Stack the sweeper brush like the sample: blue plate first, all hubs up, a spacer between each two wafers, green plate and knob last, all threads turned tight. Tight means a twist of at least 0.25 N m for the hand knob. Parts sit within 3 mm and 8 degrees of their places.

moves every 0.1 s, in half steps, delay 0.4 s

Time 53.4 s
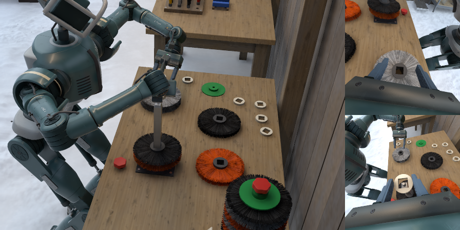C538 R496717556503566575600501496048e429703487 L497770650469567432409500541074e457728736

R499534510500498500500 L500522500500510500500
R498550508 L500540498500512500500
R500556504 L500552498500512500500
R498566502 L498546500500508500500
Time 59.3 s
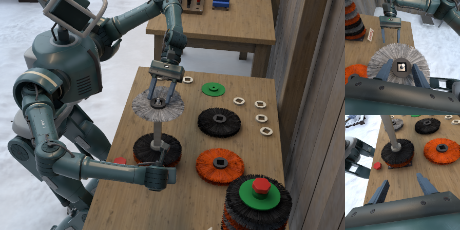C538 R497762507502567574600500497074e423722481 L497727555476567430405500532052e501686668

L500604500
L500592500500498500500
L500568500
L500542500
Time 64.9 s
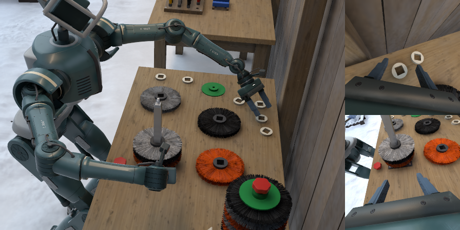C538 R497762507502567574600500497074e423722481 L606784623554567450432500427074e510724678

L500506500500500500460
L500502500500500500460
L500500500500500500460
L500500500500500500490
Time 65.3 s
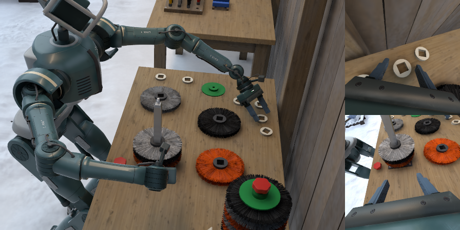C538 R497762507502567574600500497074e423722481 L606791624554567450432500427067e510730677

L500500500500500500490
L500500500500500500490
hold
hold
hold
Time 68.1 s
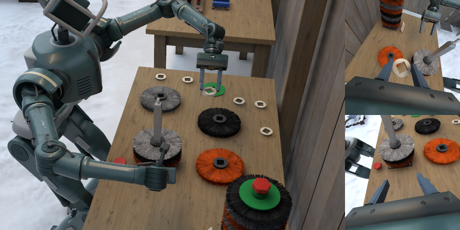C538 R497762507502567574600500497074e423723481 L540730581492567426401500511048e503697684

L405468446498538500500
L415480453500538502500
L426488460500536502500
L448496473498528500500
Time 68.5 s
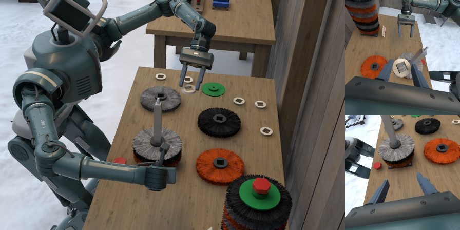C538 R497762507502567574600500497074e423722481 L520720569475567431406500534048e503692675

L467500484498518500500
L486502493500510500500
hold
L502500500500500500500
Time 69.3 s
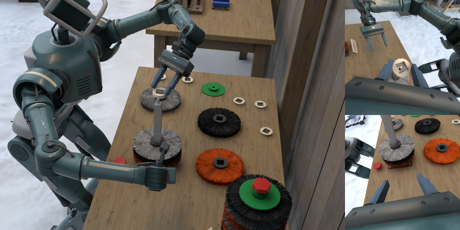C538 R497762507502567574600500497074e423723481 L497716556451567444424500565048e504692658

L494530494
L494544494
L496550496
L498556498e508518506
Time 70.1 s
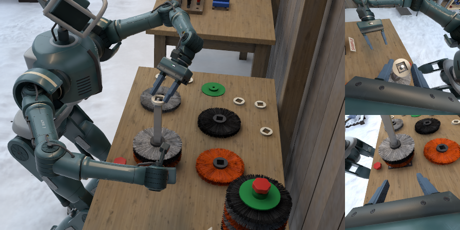C538 R497762507502567574600500497074e423723481 L497724555451567444424500565048e506695659

L502602500e512546499
L502598500
L500588498500498500500
L500564498
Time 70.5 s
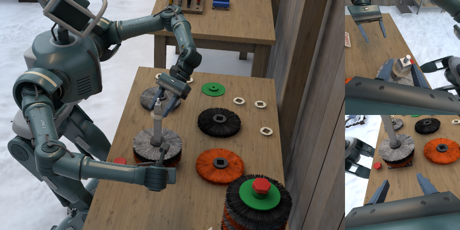C538 R497762507502567574600500497074e423723481 L496740555451567444424499565048e508702659

L500538500
L500516500
L500506500
hold
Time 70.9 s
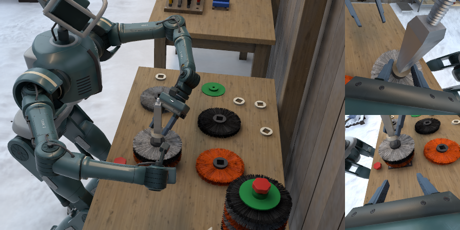C538 R497762507502567574600500497074e423722481 L496761555452567444424500565048e511712659

hold
L500498500500500500526
hold
hold
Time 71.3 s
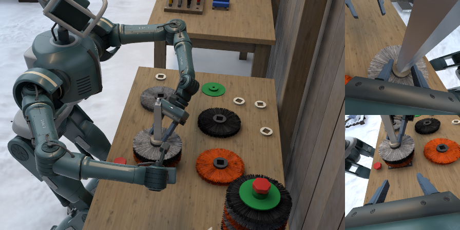C538 R497762507502567574600500497074e423722481 L496766555452567444424500565048e511714659

hold
hold
hold
hold
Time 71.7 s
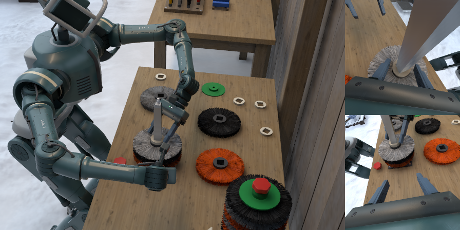C538 R497762507502567574600500497074e423722481 L496766555452567444424500565067e511714659

hold
L502498500
L511496509
L521492523500498500500
L543488546500492500500
L560484561500490500500
L572490572500490500500e494494564
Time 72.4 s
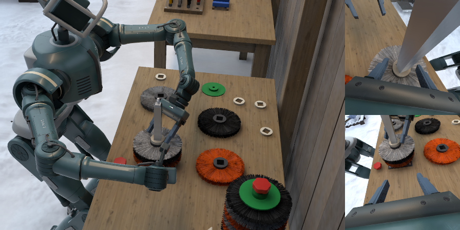C538 R497762507502567574600500497074e423722481 L497765555452567444424500565074e511714659

L578498573500490500500
L580506573500488500500
L580512573500488500500
L578518572500490500500
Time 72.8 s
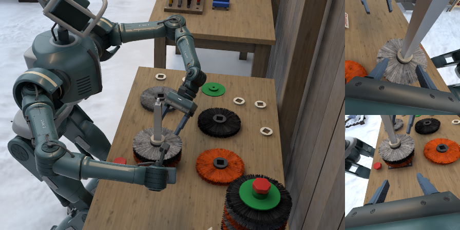C538 R497762507502567574600500497074e423722481 L507763565455567441421500561074e511714667

L580520569500490500500
L580524569500488500500
L580526569500488500500e495510518
L580528569502490500500e497514510
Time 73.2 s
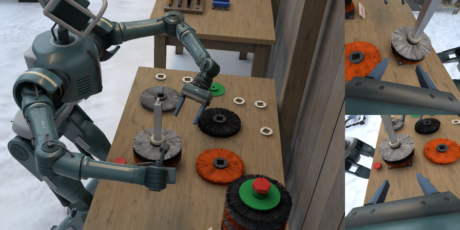C538 R497762507502567574600500497074e423722481 L523764581460567437416500554074e509716679

L582526567502490500500e498518502
L578524566500488500500e502522498
L574522564500488500500e502518494
L555514549500492498500
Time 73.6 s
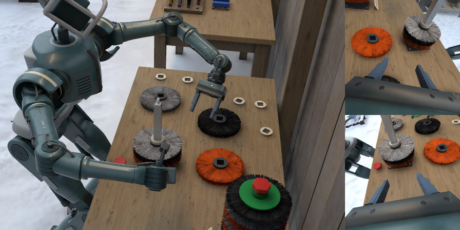C538 R497762507502567574600500497074e423722481 L540769596465567434412500547074e508720685

L534510530500494498500
L517502513
hold
hold
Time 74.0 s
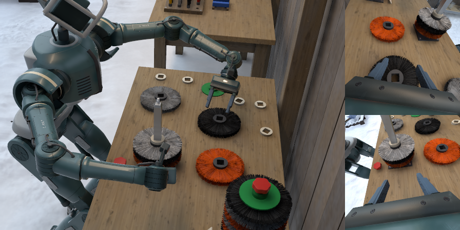C538 R497762507502567574600500497074e423723481 L556774610470567432408499540074e508724685

hold
hold
L500514500
L500528502
L500542502
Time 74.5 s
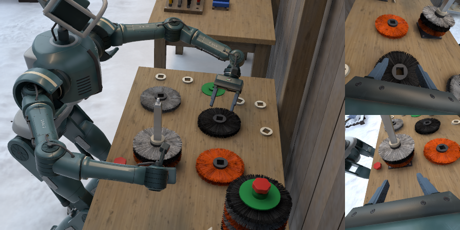C538 R497762507502567574600500497074e423722481 L559774613472567431408500538074e508725684

L500548502
L498544500
L500528500500500500460
L500514500500500500460
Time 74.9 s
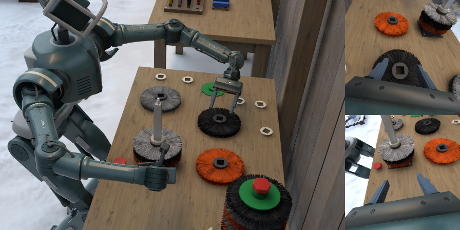C538 R497762507502567574600500497074e423722481 L559778613472567431408500538074e509726683

L500506500500500500460
L500502500500500500460
L500500500500500500460
L500500500500500500490
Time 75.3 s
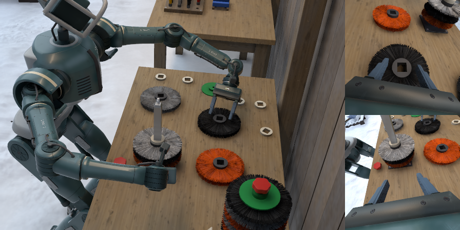C538 R497762507502567574600500497074e423722481 L559786613472567431408500538069e509731682

L500500500500500500490
L500500500500500500490
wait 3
L496486496
L489468491
L483438483
Re500500502 L477416477500498500500e493448524
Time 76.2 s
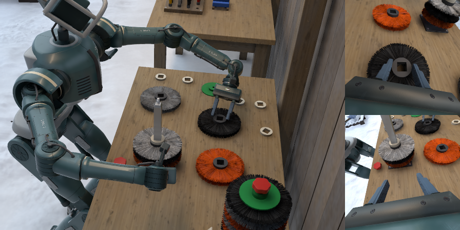C538 R497762507502567574600500497074e423722481 L559786613471567431408500538052e509731682

L468402472
L464400470
L462402466500498500500
L460402462
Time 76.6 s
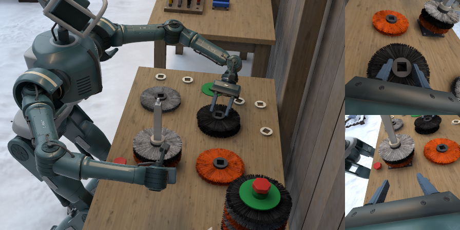C538 R497762507502567574600500497074e423722481 L556778610472567431408500538052e508728684

L458406460
L456410461500498502500e492454500
L451412457e492450494
L449414453
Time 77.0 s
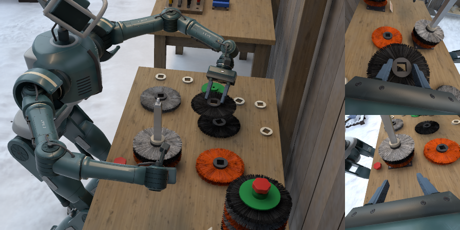C538 R497762507502567574600500497074e423722481 L549757604473567431407500536052e506716689

L447420451500500500500
L443422449500498500500
L439426446
L436430442
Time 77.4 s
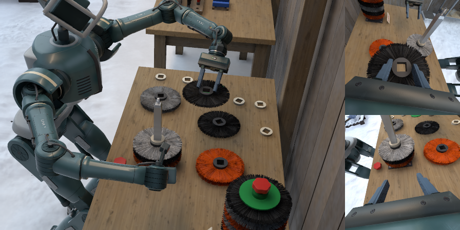C538 R497762507502567574600500497074e423722481 L539738595474567430406500535052e504706689

L434440440500498500500e490454471
L432446438e488452467
L426456434e490456463
L426472430e492464458
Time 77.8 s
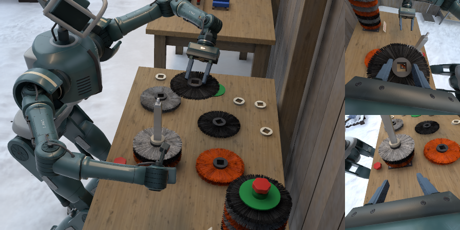C538 R497762507502567574600500497074e423722481 L527722584475567430406500534052e503698686

L424492430500498502500
L428506436
L447514451
L468514472
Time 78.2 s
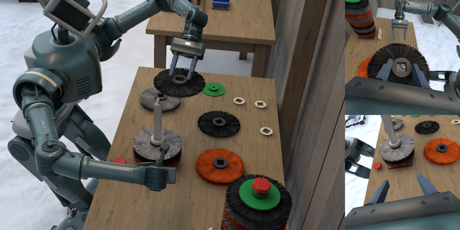C538 R497762507502567574600500497074e423722481 L512712570476567430406500533052e501688679

L485510487
hold
hold
hold
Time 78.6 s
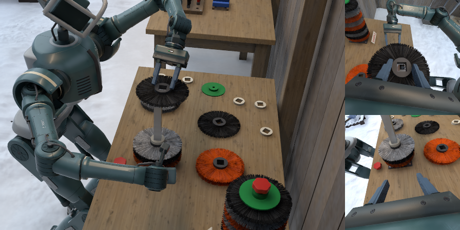C538 R497762507502567574600500497074e423722481 L500713558476567430405499532052e499683670

hold
L498512498
L494528494
L492542492
L494550492
L498552496
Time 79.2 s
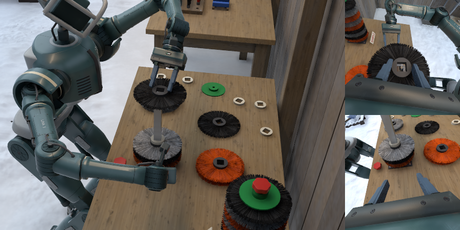C538 R497762507502567574600500497074e423722481 L498714557476567430405499532052e500683669

L498558500e508512500
L500572500
L500588500
L500600500
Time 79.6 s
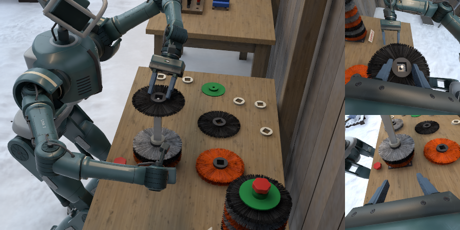C538 R497762507502567574600500497074e423722481 L497722555476567430405499532052e501685668

L500600500
L498592500
L498580500500498500500
L500558500
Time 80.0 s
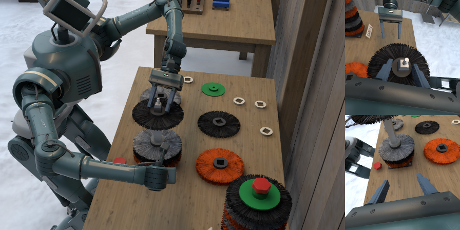C538 R497762507502567574600500497074e423722481 L497740555476567430405500532052e505692667

L500536500
L500516500
hold
hold
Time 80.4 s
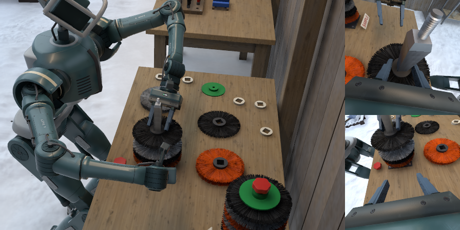C538 R497762507502567574600500497074e423722481 L497756555476567430405499532052e507698666

L500502500500500500522
hold
L500500500
hold
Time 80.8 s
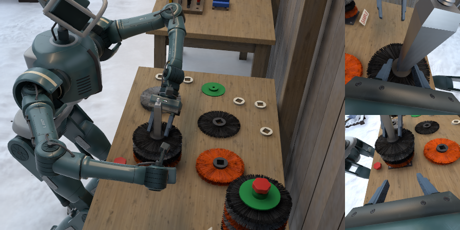C538 R497762507502567574600500497074e423722481 L497761555476567430405500532052e508700665

hold
hold
hold
hold
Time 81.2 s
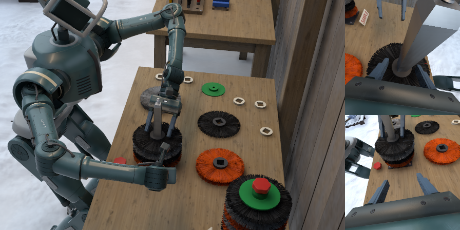C538 R497762507502567574600500497074e423722481 L497762555476567430405500532074e508701665

L502496506
L507490520
L520480539
L537470558500498500500e490496565
L560468567500494500500
L578476562500490500500
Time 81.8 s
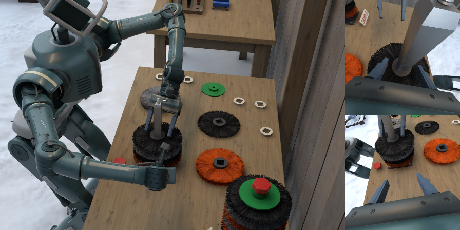C538 R497762507502567574600500497074e423722481 L497761556476567430405500532074e508700665

L593488551500486500500
L601500542500482500500
L606508536500476500500
L608516532500474500500
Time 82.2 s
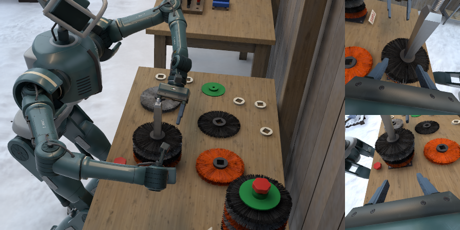C538 R497762507502567574600500497074e423722481 L507755568479567429404500529074e506700677

L608522528502472500500e502510502
L610526526502468500500e504508494
L608530524500466500500e505510490
L606534526500464500500
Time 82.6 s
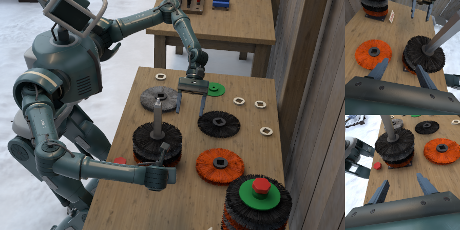C538 R497762507502567574600500497074e423722481 L528755577489567426401500514074e505705685

L604536526500464500500
L602538526500462500500
L596538526500462500500
L592536527502462498500
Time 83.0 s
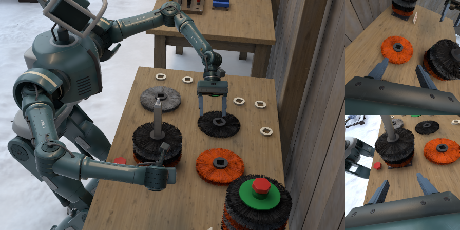C538 R497762507502567574600500497074e423722481 L550761583506567426400499492074e506707684

L590536527502464498500
L588534527500464500500
L586534529500462500500
L584532531500462500500
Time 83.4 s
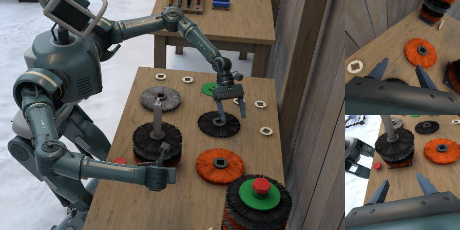C538 R497762507502567574600500497074e423722481 L571768588525567430406499465074e508711680

L582530531500464500500
L582528535500464500500
L568520530502470500500
L549514521502478500500
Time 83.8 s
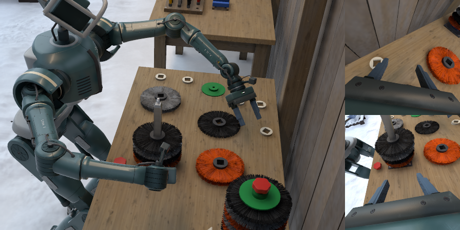C538 R497762507502567574600500497074e423722481 L590775594543567439419500442074e510715673

L529508512500486500500
hold
hold
hold
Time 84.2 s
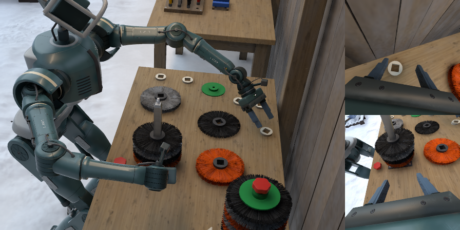C538 R497762507502567574600500497074e423722481 L605780601555567451434500425074e512721663

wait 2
L502510500
L502524502
L502538502
L502544502
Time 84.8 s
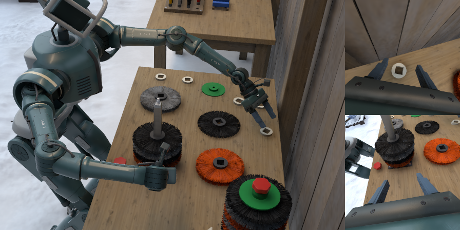C538 R497762507502567574600500497074e423722481 L607781602557567453437499422074e512723660

L502538500
L500526500500500500460
L500512500500502500460
L500506500500500500460
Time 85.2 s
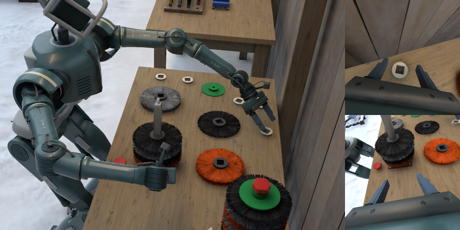C538 R497762507502567574600500497074e423722481 L608785602557567453437499422074e512726659

L500502500500500500460
L500500500500500500460
L500500502500500500490
L500500500500500500490
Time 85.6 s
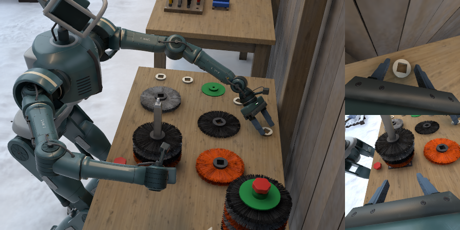C538 R497762507502567574600500497074e423722481 L608791602557567453437499423061e511732657

L500500500500500500490
hold
hold
hold
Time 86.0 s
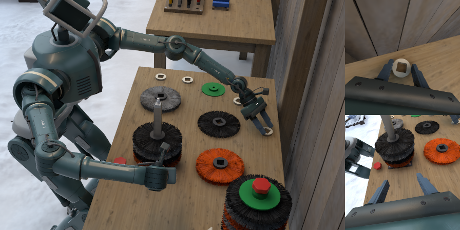C538 R497762507502567574600500497074e423722481 L608791602557567453437499423048e511732657

R513502509500502500500 L494484496
R527506520 L488464493500502500500
R548512539500506500500 L473434488502506500500
R567518552500512500500 L459416482500508500500
R578520562500516500500 L447404477500510500500e491412549
R584520563500518500500 L438408476500512500500e487428551
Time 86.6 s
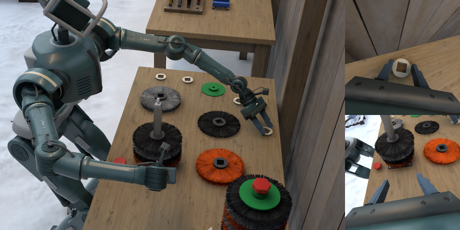C538 R498762507503567574600500496074e423722481 L607790602557567453437499423048e511731658

R586522563500522500500 L432410470500512500500e483434545
R586522563500526500500 L426414468500514502500e482442537
R586522563500530500500 L422416465500514500500e480446533
R588522563498532498500 L418420465500516500500
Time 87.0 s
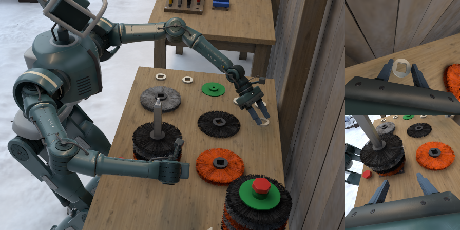C538 R511765517508567574599500489074e432724485 L600774599555567450433500426048e511714666

R588522563498534498500 L416426463500516500500
R586522559500536500500 L414430461500518502500
R581520555500536500500 L409436459500518502500
R573518548500534500500 L407438459500520500500
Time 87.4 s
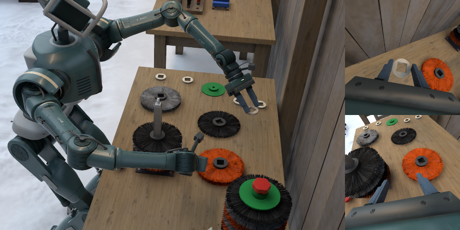C538 R531770532522567571595501469074e446726494 L583754591550567445426500433048e506698676

R552512533500526498500 L406442462500520500500
R533510520500518498500 L401444460500522500500
R514504507 L401448460500522500500
L399450458500524500500
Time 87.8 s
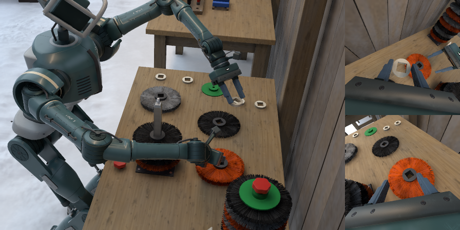C538 R547774543537567564586501450074e453728501 L567741584543567440419499441048e502690678

L401456458500526500500e486476493
L397458456500528500500
L395460456500530500500
L393464458500532502500
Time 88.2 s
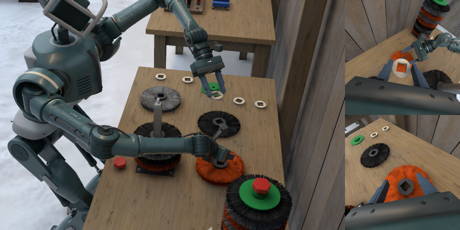C538 R555776549546567559579500439074e456728506 L546730576534567434411500454048e498684680

L395470460500536502500
L400478462500538500500
L416486467498538500500
L432494474498536500500
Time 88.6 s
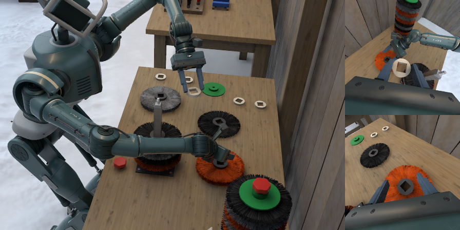C538 R555776548546567559579500439074e456728505 L525721567521567429404500472048e495679678

L457500485498528502500
L478502493500518502500
L490502497500508500500
hold
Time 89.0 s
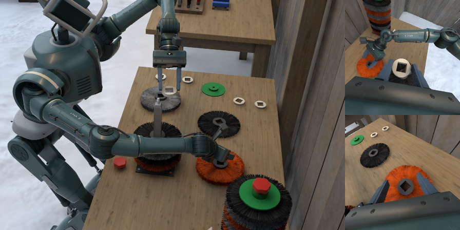C538 R555776548546567559579500439074e456728505 L504716559502567426400500498048e497680674

hold
hold
hold
R500512500 L498516496
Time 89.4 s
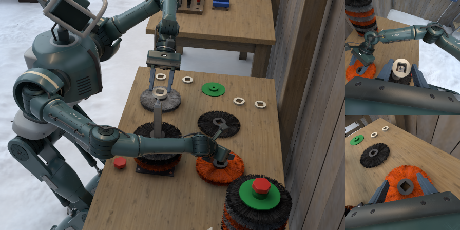C538 R555776548546567559579500439074e456728505 L498716556490567426401500513048e500684671

R500524500500502502500 L494532492
R502540500 L493548490
R502548498 L496554494e506508494
R500542500 L498564498e508512496
R500526500500500498460 L500570500e510516495
